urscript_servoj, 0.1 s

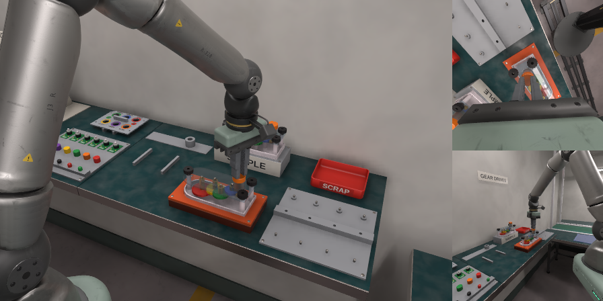R joints 43 22 -15 109 8 50 88, 309 -387 123, 0 0 -100, -50 87 0, 12. Torso joints 517. Base. Camera -342 -247 601, 83 -14 -54, -16 -99 0
servoj([0.7499, 0.3841, -0.2610, 1.9037, 0.1316, 0.8727, 1.5440])
rq_move(228)
set_torso([0.517])
set_base([0.000, 0.000, 0.0000])

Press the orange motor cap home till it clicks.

servoj([0.7513, 0.3997, -0.2591, 1.9123, 0.1378, 0.8511, 1.5393])
set_base([0.000, 0.000, 0.0001])
